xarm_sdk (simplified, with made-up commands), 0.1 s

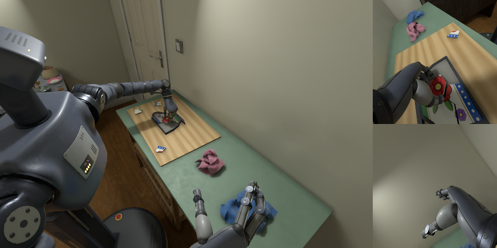R 498 -191 1255, 23 97 -5, 89 -19 41, 96, tips 15 -12 123, 21 106 124, 4 106 125, -13 107 122, -28 104 102. L 323 579 842, -22 2 -97, -52 84 14, 33, tips 15 -13 124, 15 -79 126, 6 -44 68, -10 -41 60, -21 -40 55. Camera 425 -370 1594, 2 76 -65, 100 -5 -3
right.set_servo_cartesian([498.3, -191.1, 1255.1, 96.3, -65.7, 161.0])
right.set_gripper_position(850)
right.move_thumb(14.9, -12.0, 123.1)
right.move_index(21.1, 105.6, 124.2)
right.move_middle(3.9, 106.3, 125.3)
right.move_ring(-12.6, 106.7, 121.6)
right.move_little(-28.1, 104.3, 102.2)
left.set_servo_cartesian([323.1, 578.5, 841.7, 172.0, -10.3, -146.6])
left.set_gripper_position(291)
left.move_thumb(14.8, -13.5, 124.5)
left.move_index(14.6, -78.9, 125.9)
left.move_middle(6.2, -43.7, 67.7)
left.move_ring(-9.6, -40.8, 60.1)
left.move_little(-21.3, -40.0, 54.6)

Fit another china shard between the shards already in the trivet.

right.set_servo_cartesian([498.1, -191.4, 1255.1, 96.3, -65.7, 161.0])
left.set_servo_cartesian([324.1, 578.3, 840.5, 172.0, -10.3, -146.5])
left.set_gripper_position(162)
left.move_thumb(14.9, -17.7, 123.6)
left.move_index(15.0, -73.7, 125.6)
left.move_middle(6.1, -43.7, 68.0)
left.move_ring(-9.8, -40.6, 60.7)
left.move_little(-21.0, -39.5, 55.1)
